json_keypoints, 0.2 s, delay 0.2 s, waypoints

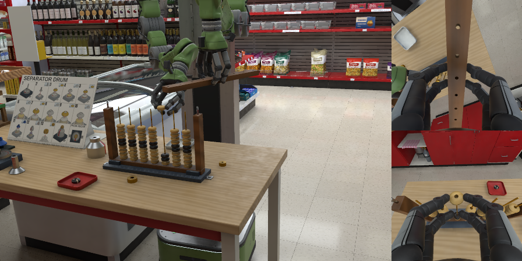R 601 77 1021, 77 -6 -64, -8 -100 0, 23, tips 18 -20 147, 18 19 147, -18 10 145, -18 -13 144. L 585 247 1120, 0 0 -100, 56 83 0, 27, tips 19 22 146, 18 -22 146, -18 -22 146, -18 22 146. Base. Camera 1823 639 1372, -89 -33 -31, -33 94 -5
{"right": {"points": [509.6, 84.0, 1098.4, 603.1, 98.6, 1021.5, 599.8, 55.6, 1021.4], "thumb": [18.3, -19.8, 147.1], "index": [18.4, 19.4, 146.9], "middle": [-18.4, 10.5, 144.5], "ring": [-18.4, -12.7, 144.5]}, "left": {"points": [585.4, 246.6, 1240.0, 598.7, 266.3, 1120.0, 572.0, 227.0, 1120.1], "thumb": [18.9, 21.6, 146.1], "index": [18.4, -21.8, 146.1], "middle": [-18.4, -21.9, 146.0], "ring": [-18.4, 21.8, 145.8]}, "base": [0.0, 0.0, 0.000]}

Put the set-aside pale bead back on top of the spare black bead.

{"right": {"points": [510.4, 84.7, 1092.3, 603.1, 91.8, 1015.1, 600.9, 62.9, 1015.2], "thumb": [18.3, -14.4, 145.4], "index": [18.4, 11.9, 144.9], "middle": [-18.4, 10.9, 144.7], "ring": [-18.4, -12.4, 144.4]}, "left": {"points": [585.6, 246.9, 1239.9, 594.8, 260.3, 1119.9, 576.6, 233.3, 1119.9], "thumb": [19.2, -1.3, 136.1], "index": [17.4, 11.2, 130.1], "middle": [-19.4, 9.2, 132.0], "ring": [-19.4, -9.2, 131.8]}, "base": [-0.4, -0.1, 0.000]}
